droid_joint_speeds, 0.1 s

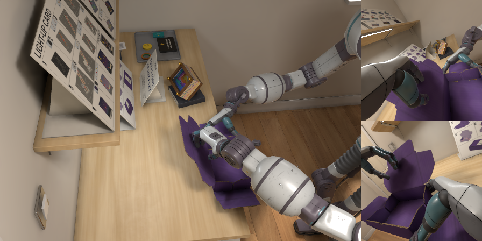R joints 23 31 -16 105 75 -42 23, 635 -104 839, -3 87 -49, 100 4 1, 119, tips 20 -25 145, 31 140 144, 7 140 150. L joints 73 43 -60 102 79 -44 -16, 733 36 979, 14 -27 -95, -46 83 -31, 43, tips 21 -26 153, 30 -90 155, 6 -90 154. Torso joints 503. Base. Camera 945 945 2063, -9 -70 -71, -99 12 1

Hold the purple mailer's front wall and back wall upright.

[0.00, 0.00, 0.00, 0.00, 0.00, 0.00, 0.00, 0.00, 0.000, 0.000, 0.000, 0.000, 0.000, 0.000, 0.000, 0.000, 0.000, -0.16, 0.24, 0.02, 0.54, -0.35, 0.05, 0.39, 0.63, 0.000, 0.000, 0.000, 0.000, 0.000, 0.000, 0.000, 0.000, 0.000, 0.000, 0.000, 0.000, 0.00]
